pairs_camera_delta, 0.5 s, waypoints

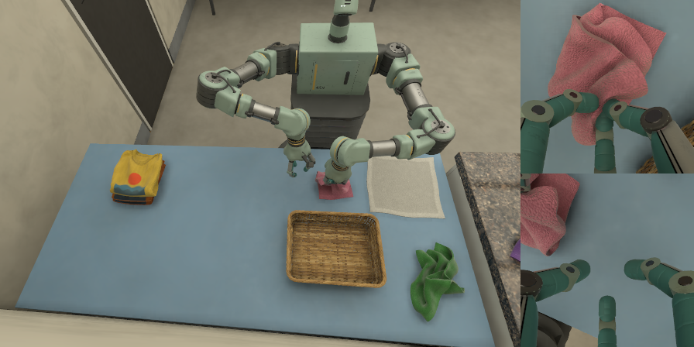R 145 -18 1061, 15 61 78, -98 2 17, 38, tips 0 -27 146, 23 14 147, -24 14 147. L 277 27 1055, 8 40 91, 83 49 -28, 2, tips 0 2 146, 14 -9 144, -4 -6 148. Base. Camera 1835, -7 -49 -87

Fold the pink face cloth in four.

R: position x=+0 y=+0 z=+0 grip=-1 thumb thumb_x=+0 thumb_y=+0 thumb_z=+0 index index_x=+0 index_y=+0 index_z=+0 middle middle_x=+0 middle_y=+0 middle_z=+0 | L: position x=+0 y=-65 z=-21 rotation rx=-7.5 ry=-0.4 rz=+0.8 grip=+40 thumb thumb_x=+0 thumb_y=-30 thumb_z=-24 index index_x=-32 index_y=+20 index_z=-26 middle middle_x=+37 middle_y=+25 middle_z=-41
